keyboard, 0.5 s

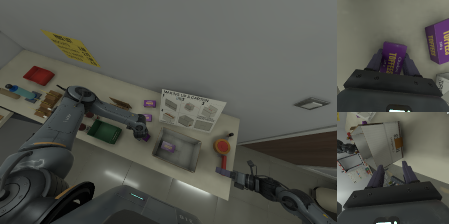R 289 706 -81, -71 65 26, 61 76 -23, 50. L -207 874 157, -19 97 13, 57 0 82, 54. Base. Camera 901, 0 93 36, 100 0 0

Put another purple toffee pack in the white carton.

L> r29 x3
